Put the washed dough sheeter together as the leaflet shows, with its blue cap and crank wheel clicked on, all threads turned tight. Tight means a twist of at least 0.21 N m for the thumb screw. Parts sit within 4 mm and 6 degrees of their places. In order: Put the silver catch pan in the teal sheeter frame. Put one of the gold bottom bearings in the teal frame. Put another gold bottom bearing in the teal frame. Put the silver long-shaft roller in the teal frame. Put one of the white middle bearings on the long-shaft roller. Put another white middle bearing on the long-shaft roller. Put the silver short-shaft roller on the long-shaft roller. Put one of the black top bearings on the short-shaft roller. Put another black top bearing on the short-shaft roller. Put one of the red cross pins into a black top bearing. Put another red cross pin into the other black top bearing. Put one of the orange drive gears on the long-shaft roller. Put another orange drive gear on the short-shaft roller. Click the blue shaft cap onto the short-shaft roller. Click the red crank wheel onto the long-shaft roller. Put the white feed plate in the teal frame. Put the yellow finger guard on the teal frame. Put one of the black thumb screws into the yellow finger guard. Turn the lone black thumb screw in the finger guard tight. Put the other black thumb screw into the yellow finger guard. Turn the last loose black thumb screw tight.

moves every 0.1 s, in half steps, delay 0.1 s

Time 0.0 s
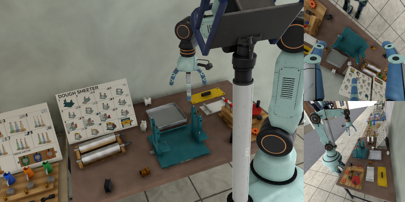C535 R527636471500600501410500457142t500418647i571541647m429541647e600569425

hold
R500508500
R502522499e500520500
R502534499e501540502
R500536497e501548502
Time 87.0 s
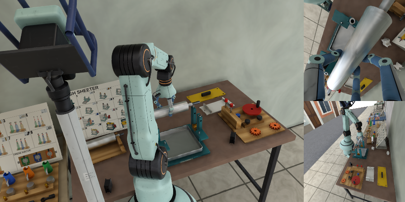C535 R504680493500600500468500595045t500459647i517518643m482518643e480578419

R500498500
hold
hold
hold
R525502507
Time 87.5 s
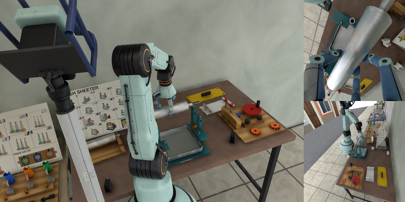C535 R504680493500600500468500595045t500459647i517518643m482518643e480578419

R548512515
R548526515i490486493m510486494
R534536510
R515548504
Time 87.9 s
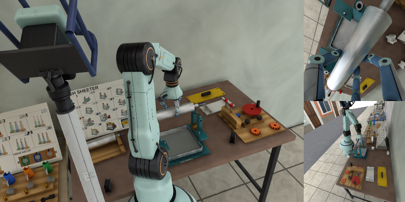C535 R512685496500600500468500595045t500459647i517518643m483518643e482580425

R504558499
R499562498
R499562498
R499560498
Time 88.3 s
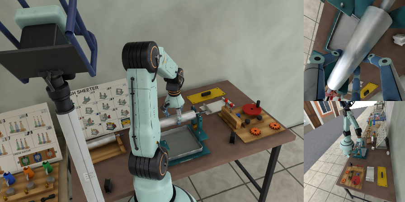C535 R513698496500600500468500595045t500459647i517518643m483518643e485582433

R500558500
R500546500
R499534498
R499526498
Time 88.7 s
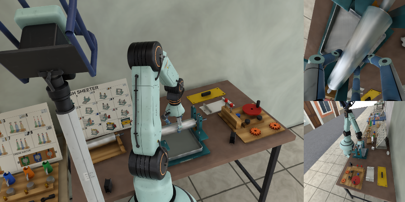C535 R513712496500600500468500595045t500459647i517518643m483518643e488586441

R499524498
R500522497
R502514499
R500504500
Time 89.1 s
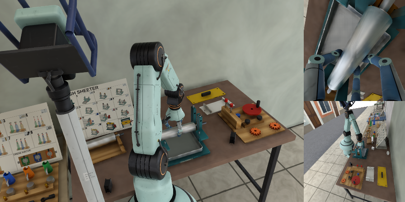C535 R513718496500600500468500595045t500459647i517518643m483518643e490588445

R500498500
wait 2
R500502500t500513497i495493497m505493497
Rt500501500i499500500m500500501
R500502500t500498500i502501500m498501500
Rt500496500i504501500m496501500
Rt500491500i517506502m483506502
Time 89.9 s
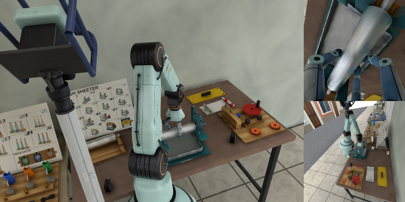C535 R513719496500600500468500595047t500457647i517520643m483520643e490589446

Rt500487499i526510502m474510502
Rt500493499i521505502m479505502
Rt500501499i512501501m489501501
Rt500504500i504498501
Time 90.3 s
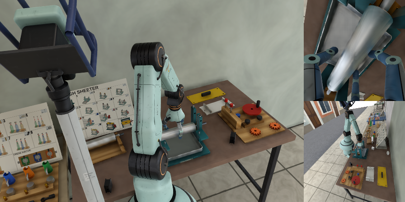C535 R513719496500600500468500595083t500446646i539527645m461527646e490589446

Rm499499501
hold
hold
R500472500
R500444500
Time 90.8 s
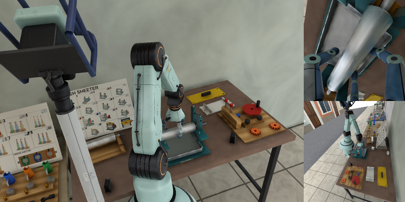C535 R513719496500600500468500595084t500450646i543525646m457525647e490589446

R500422497
R503412490500498503500m499500500
R512422465503498505500
R522448435506498505500
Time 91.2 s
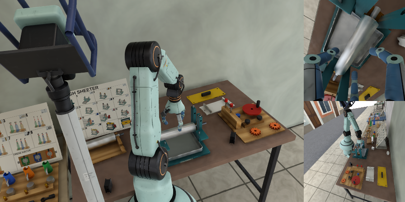C535 R514703495499600500468500595084t500450646i543525646m457525647e486583435

R528494419505500504500
R525536418503502500500
R518568436502502499500i501500500
R513586453
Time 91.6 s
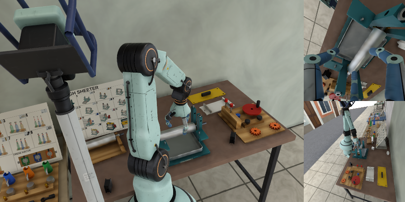C535 R519700479497600505468494594084t500450646i543525646m457525647e484579424

R507590473499500498500
R502580486
R500556493500500497500
R502530496
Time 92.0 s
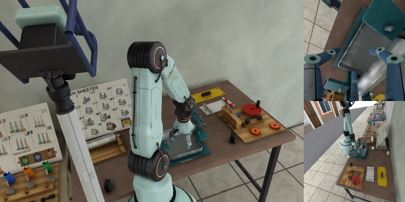C535 R521719472497600505468494595084t500450646i543525646m457525647e491583435

R500512497
hold
hold
hold
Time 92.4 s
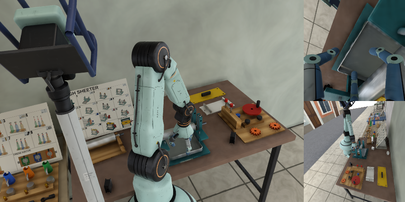C535 R521723472498600505468494595084t500450646i543525646m457525647e493585438

hold
R500508500t500512500i490494500m510494500
R500516500
R500520500t500512500i490494500m510494500
R501518502t500502500i498499500m503498500
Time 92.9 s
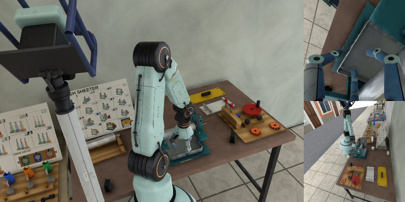C535 R521725472498600505468494595065t500460647i535520646m465521647e494585439

R501518502t500508498i490494498m511494497
R500520500500502500500t500504500i496498500m505497500
R500518500i497498500
R500518500t500506499i493496498m507496498
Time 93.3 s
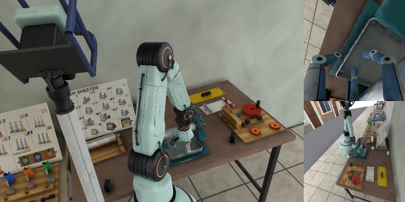C535 R521730472498600505469494595050t500467646i529516646m472516646e496588443

R498518501502500499500t500500501i500500501m501500500
R498518501t500499501i501501501m498501501
R498514504t500497501
R499508508
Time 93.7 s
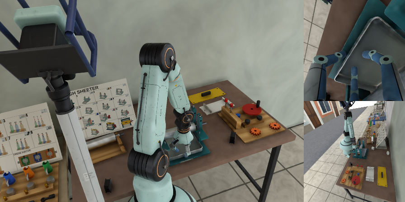C535 R521733472498600506469494595047t500468647i527516646m474515646e498590447

R497502510
R497500510
R497500510
R497500507
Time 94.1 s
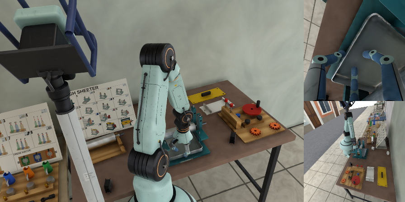C535 R520734474498600506468494595050t500466647i528516646m472516647e498591448

R498500504
R500500503
Rt500501499
Rt500502499
hold
R501496492
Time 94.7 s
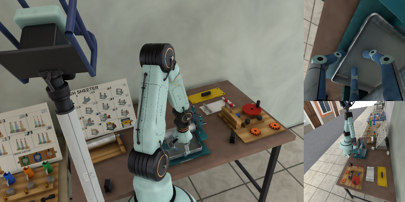C535 R520734475498600506469494595050t500466647i528516646m472516647e498591449

R504488485
R506472484
R505458489t500499500
R501456492
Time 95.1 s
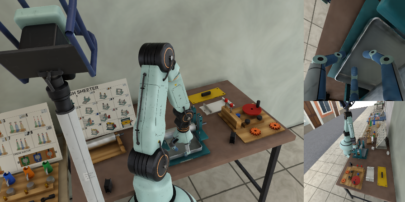C535 R521731473498600506468494595049t500468646i528516646m472516647e497589445

R503462493
R502474496
R502486499
R500494500
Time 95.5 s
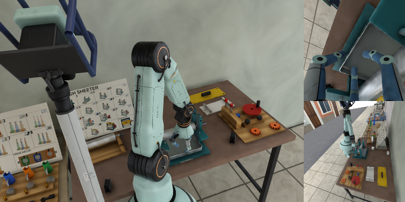C535 R521723471499600506469494595050t500467646i528516646m472516647e493584437

hold
hold
hold
hold
R500458500t500496500i504502500m496502499
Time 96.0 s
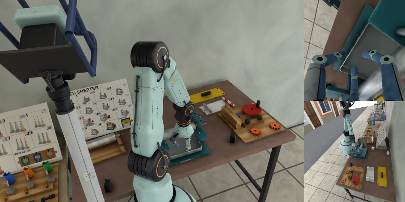C535 R521722471499600506469494595050t500467646i528516646m472516647e492584436

R498416504500498500500
R494398516500492500500m497502500
R491402531498486501500
R482416557498476501500
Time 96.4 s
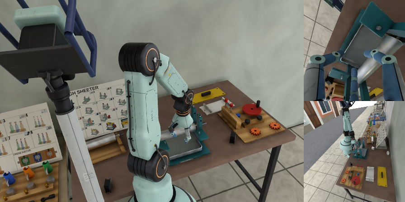C535 R520705474499600506465494593058t500463646i532518647m468518646e485580425

R473436576498468501500
R462458584497464502500
R456474586498462501500
R450488585498462501500
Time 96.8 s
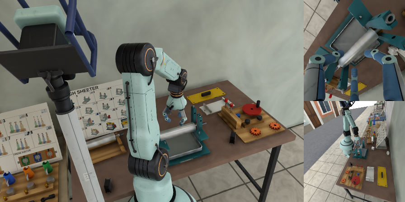C535 R515693487497600504447495585058t500463646i532518647m468519647e482579423

R442498584498462501500
R434508579500462500500
R429516576500462500500
R424522572500462500500
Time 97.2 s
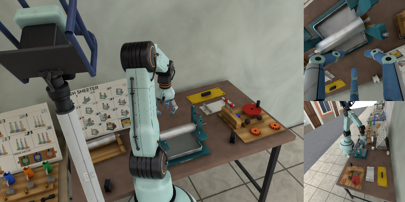C535 R500692507497600501423498563058t500463646i532518647m468519647e483583434

R420530570500462500500
R417536562502464499500
R415544556502466499500
R416552548502468499500
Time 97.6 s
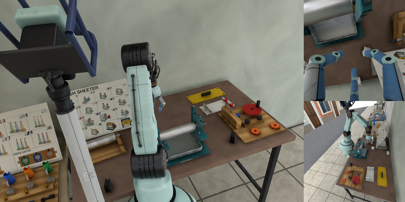C535 R482699522499600499408499539058t500463646i532518647m468519647e480589447

R423560540502472499500
R438568530503478500500
R457570519503484500500
R474552509
